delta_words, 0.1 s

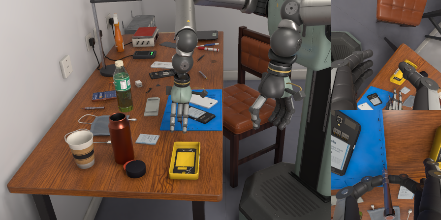R 1 713 1181, -9 100 1, -14 0 -99, 5, tips 0 -13 129, 23 81 144, 0 10 131, -23 81 144. L 245 554 861, -16 98 -8, -90 -18 -40, 52, tips 0 36 145, 23 -34 146, 0 -34 146, -23 -34 146. Base. Camera 770, -4 49 87, 100 8 0

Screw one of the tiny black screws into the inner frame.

R left 3 down 2 close 5t500522481i500501500m500467471r500501500 L right 0 close 1t500500500i500500500m500500500r500500500 B500500500
